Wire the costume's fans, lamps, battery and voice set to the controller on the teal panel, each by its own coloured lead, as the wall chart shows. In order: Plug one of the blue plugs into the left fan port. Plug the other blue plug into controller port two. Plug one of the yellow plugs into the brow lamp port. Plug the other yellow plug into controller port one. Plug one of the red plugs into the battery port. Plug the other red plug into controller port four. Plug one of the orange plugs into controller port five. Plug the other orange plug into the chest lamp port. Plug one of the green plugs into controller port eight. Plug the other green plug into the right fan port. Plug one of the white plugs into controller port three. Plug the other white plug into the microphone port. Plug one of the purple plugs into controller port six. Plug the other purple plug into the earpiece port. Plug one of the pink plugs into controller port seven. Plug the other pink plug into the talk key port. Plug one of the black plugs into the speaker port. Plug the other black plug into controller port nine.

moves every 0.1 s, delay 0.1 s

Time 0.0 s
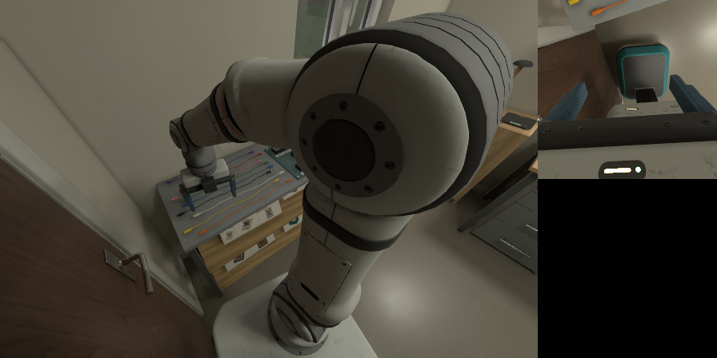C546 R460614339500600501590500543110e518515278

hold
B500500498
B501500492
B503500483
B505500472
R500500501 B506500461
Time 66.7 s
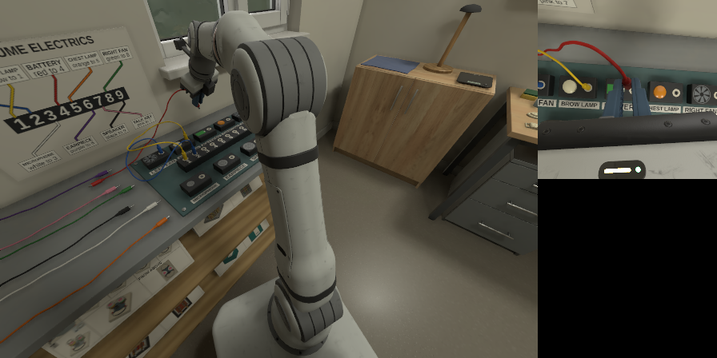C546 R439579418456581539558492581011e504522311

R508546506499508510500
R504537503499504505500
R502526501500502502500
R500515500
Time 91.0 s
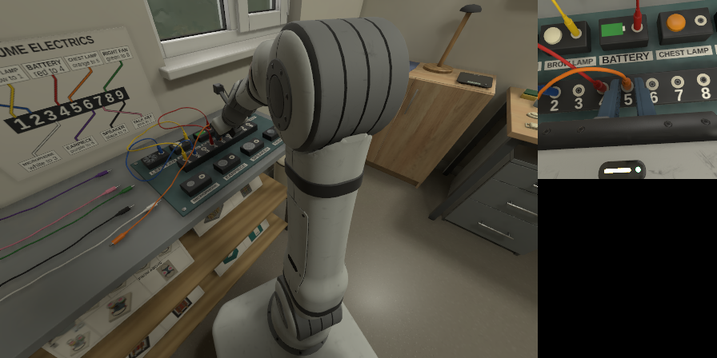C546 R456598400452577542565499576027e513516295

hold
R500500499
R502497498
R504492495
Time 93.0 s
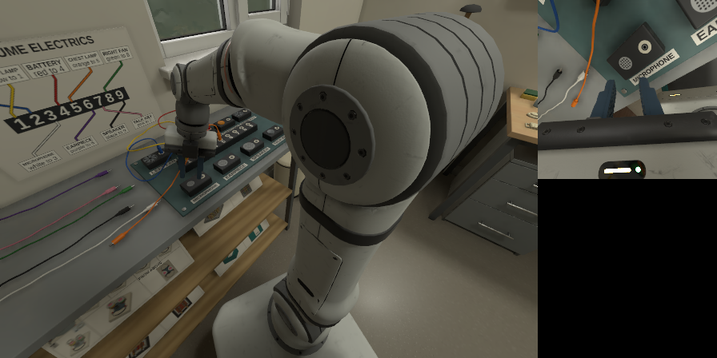C546 R445593340475595481596527511030e516515281

R474503472478513496500
R472503474477513496500
R470502475478514497500
R468501476478514497500
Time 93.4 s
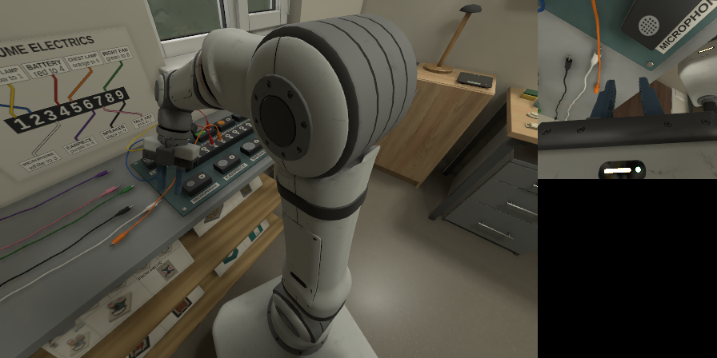C546 R434594329474586457596521483030e509516288

R467502478478514497500
R467504480478513496500
R470507482480513497500
R474511486482511497500
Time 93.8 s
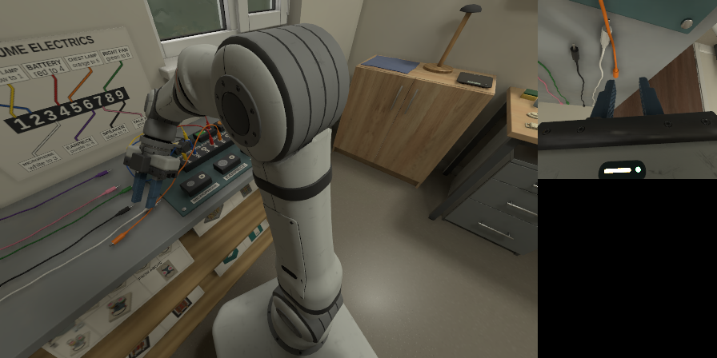C546 R421596320468572438592507461030e501518296

R483512491488508498500
R491510496493505500500
R497505498
hold
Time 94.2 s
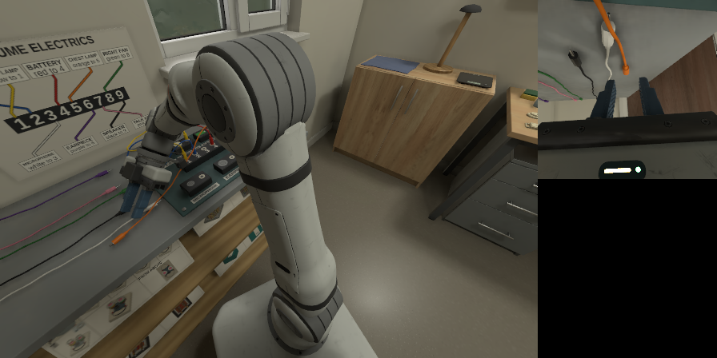C546 R416600317464564433588500453030e496520299

R499500500500500500500
hold
R499501499
R496503492500501500500
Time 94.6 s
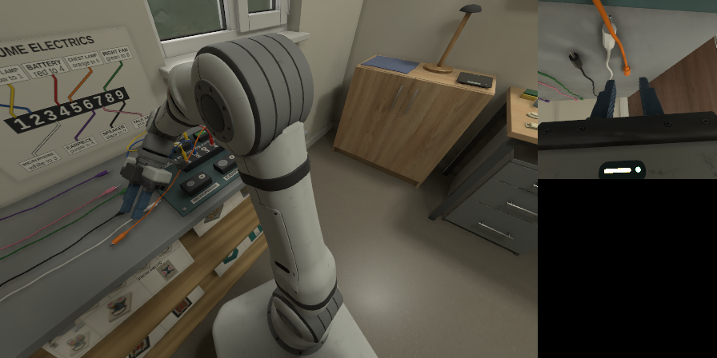C546 R416600317464564433588500453030e496520299

R492506485500502500500
R488509478500503500500
R487512476500503500500
R490514481500502500500
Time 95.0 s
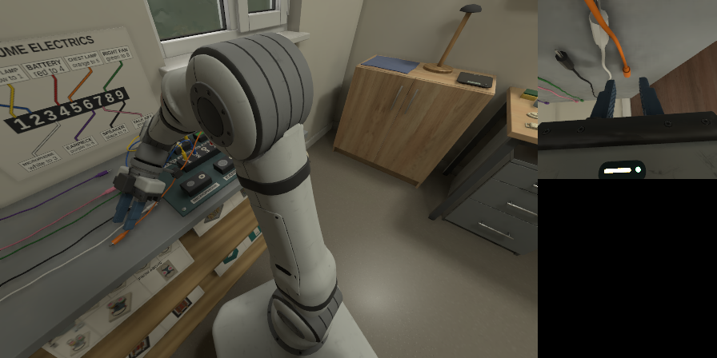C546 R411604309462564434587500450030e496520297

R494514490
R498510497500501500500
R500506499
hold
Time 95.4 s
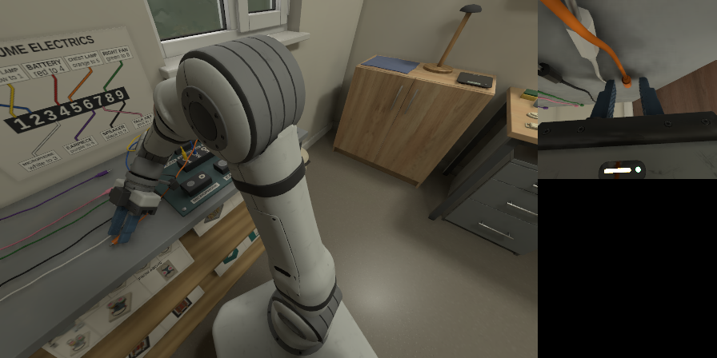C546 R410608306461564434586500449030e494520297

R500501500
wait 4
R500501500
hold
hold
R500501500500500500470
hold
hold
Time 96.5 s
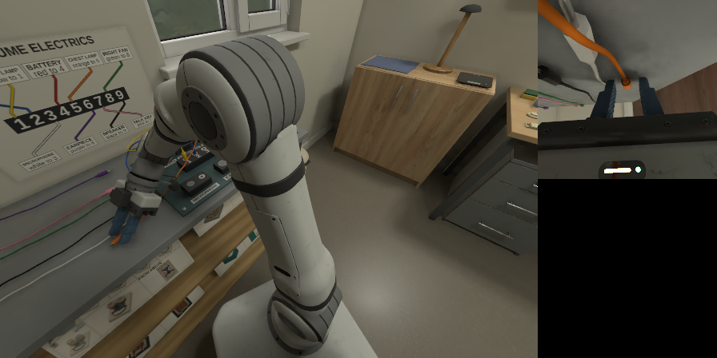C546 R410608306461564434586500449030e494520297

hold
hold
hold
R500499499
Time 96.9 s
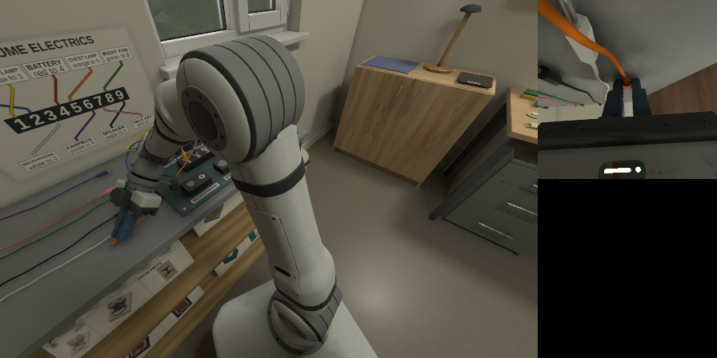C546 R410608307461564434586500449011e494520297

R500494499
R500481500503498500500
R501465502507495501500
R503451505511492502500
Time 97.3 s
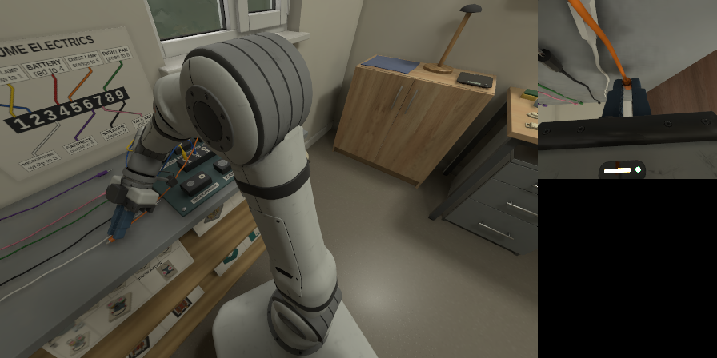C546 R410601307463567436588503452011e497519294

R505444510514490502500
R507443517516489503500
R509445525517489503500
R512451533517489503500
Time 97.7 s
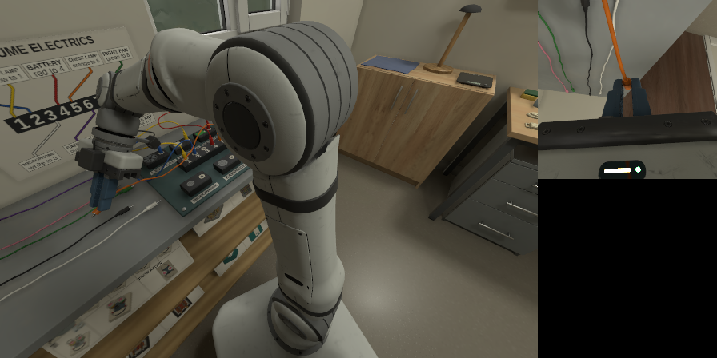C546 R413577314468579448593516468011e504517289

R515461542517489503500
R518473549517488502500
R520485555517488502500
R521494558517489503500
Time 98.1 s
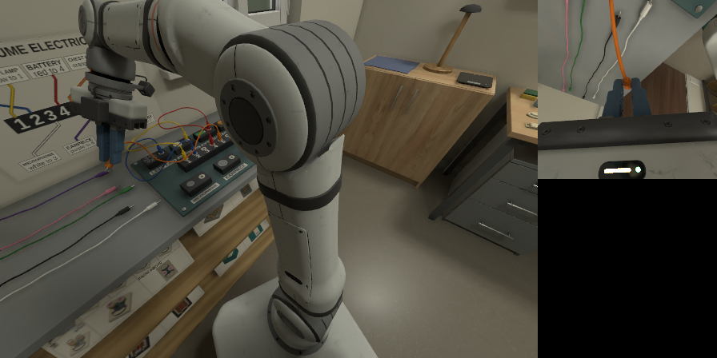C546 R420564334473589464596525489011e504517292

R522499560517489503500
R522501561518489503500
R521503562518489502500
R522502561518489502500
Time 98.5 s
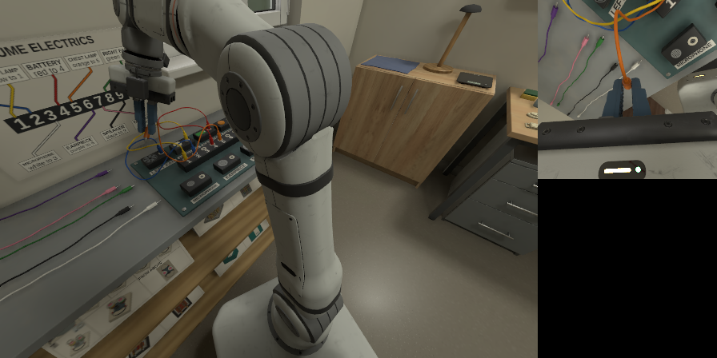C546 R429563359473595483595529511011e503518297

R521503562518489503500
R522502562518488503500
R522503561517488503500
R522503562517489503500
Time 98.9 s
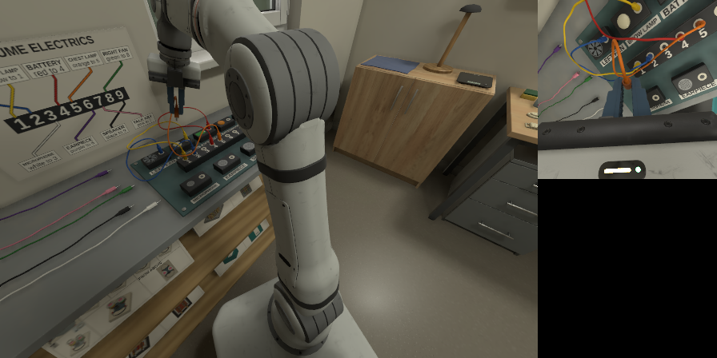C546 R439564384470596502590527534011e503520305

R522503562518489503500
R522503562518489503500
R522503562518489503500
R521507562518489503500
